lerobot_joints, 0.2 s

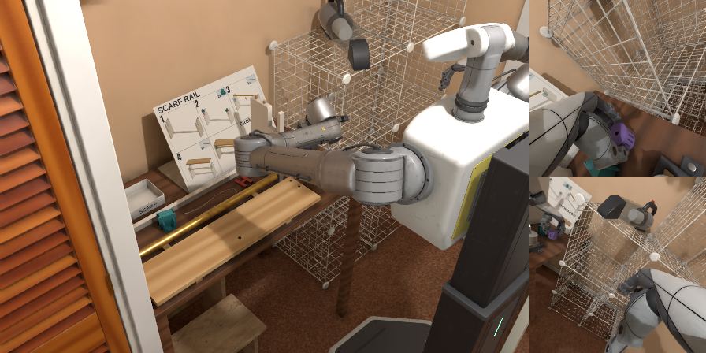R joints 35 139 -81 130 -33 6 139, 355 -512 240, 0 0 -100, 100 0 0, 104, tips 9 -10 133, 25 112 135, 7 113 135, -11 113 131. L joints 69 23 -85 97 34 -66 77, 630 -109 59, -1 1 -100, -91 41 1, 32, tips 15 -27 134, 26 -76 136, 6 -75 135, -12 -71 132. Torso joints 709. Base. Camera -406 933 1107, 61 -49 -63, -63 -77 -1
{"right_j1.pos": 34.9, "right_j2.pos": 138.7, "right_j3.pos": -81.1, "right_j4.pos": 130.4, "right_j5.pos": -32.6, "right_j6.pos": 5.6, "right_j7.pos": 138.5, "right_grip.pos": 100, "right_thumb_x.pos": 8.8, "right_thumb_y.pos": -10.0, "right_thumb_z.pos": 133.1, "right_index_x.pos": 24.9, "right_index_y.pos": 112.3, "right_index_z.pos": 134.9, "right_middle_x.pos": 6.5, "right_middle_y.pos": 112.7, "right_middle_z.pos": 135.3, "right_ring_x.pos": -11.4, "right_ring_y.pos": 113.1, "right_ring_z.pos": 131.3, "left_j1.pos": 69.4, "left_j2.pos": 22.5, "left_j3.pos": -84.6, "left_j4.pos": 96.7, "left_j5.pos": 33.7, "left_j6.pos": -66.4, "left_j7.pos": 76.8, "left_grip.pos": 31, "left_thumb_x.pos": 14.7, "left_thumb_y.pos": -27.0, "left_thumb_z.pos": 133.8, "left_index_x.pos": 25.6, "left_index_y.pos": -76.0, "left_index_z.pos": 135.6, "left_middle_x.pos": 6.0, "left_middle_y.pos": -74.9, "left_middle_z.pos": 134.9, "left_ring_x.pos": -11.6, "left_ring_y.pos": -71.0, "left_ring_z.pos": 131.6, "t1.pos": 709.1, "forward.pos": 0.0, "left.pos": 0.0, "turn_left.pos": 0.0}

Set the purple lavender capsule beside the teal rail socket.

{"right_j1.pos": 35.0, "right_j2.pos": 138.6, "right_j3.pos": -81.2, "right_j4.pos": 130.4, "right_j5.pos": -32.6, "right_j6.pos": 5.6, "right_j7.pos": 138.5, "right_grip.pos": 100, "right_thumb_x.pos": 8.8, "right_thumb_y.pos": -9.9, "right_thumb_z.pos": 133.1, "right_index_x.pos": 24.9, "right_index_y.pos": 112.2, "right_index_z.pos": 134.9, "right_middle_x.pos": 6.5, "right_middle_y.pos": 112.7, "right_middle_z.pos": 135.4, "right_ring_x.pos": -11.4, "right_ring_y.pos": 113.0, "right_ring_z.pos": 131.4, "left_j1.pos": 66.8, "left_j2.pos": 21.6, "left_j3.pos": -85.8, "left_j4.pos": 94.3, "left_j5.pos": 30.4, "left_j6.pos": -63.7, "left_j7.pos": 76.5, "left_grip.pos": 17, "left_thumb_x.pos": 14.6, "left_thumb_y.pos": -42.6, "left_thumb_z.pos": 129.9, "left_index_x.pos": 24.2, "left_index_y.pos": -65.0, "left_index_z.pos": 133.2, "left_middle_x.pos": 6.1, "left_middle_y.pos": -70.9, "left_middle_z.pos": 133.8, "left_ring_x.pos": -11.6, "left_ring_y.pos": -70.9, "left_ring_z.pos": 131.6, "t1.pos": 709.3, "forward.pos": -0.1, "left.pos": -0.1, "turn_left.pos": 0.0}
